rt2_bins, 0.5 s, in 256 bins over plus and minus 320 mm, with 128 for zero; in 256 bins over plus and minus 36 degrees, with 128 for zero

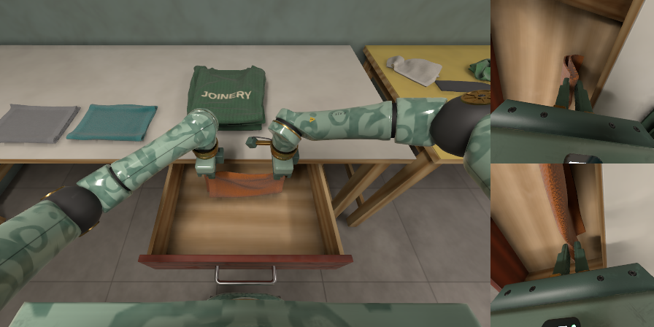R 487 -98 802, 4 0 -100, 100 -1 4, 10. L 491 106 801, 4 1 -100, 100 0 4, 11. Base. Head 0 55. Camera 143 0 1352, 57 0 -82, 0 -100 0

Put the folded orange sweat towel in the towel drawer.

0 106 128 108 128 146 128 241 106 128 108 128 146 128 239 128 128 128 128 128
